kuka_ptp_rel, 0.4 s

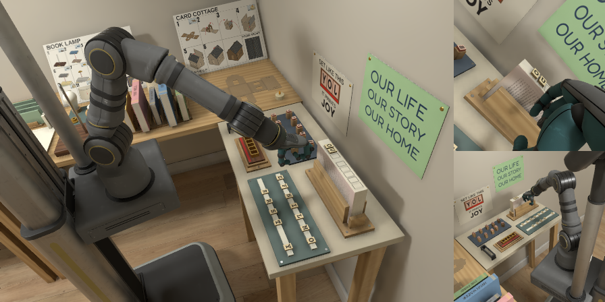R joints 26 18 -9 110 53 23 -68, 491 -222 140, 6 -1 -100, 98 -17 6, 18, tips 14 18 91, 14 60 92, 5 37 62. Torso joints 524. Base. Camera 183 -730 713, 19 74 -65, 92 -37 -15

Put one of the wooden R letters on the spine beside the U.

PTP_REL {A1 7.48, A2 1.49, A3 2.91, A4 12.68, A5 34.81, A6 -1.26, A7 -41.30}
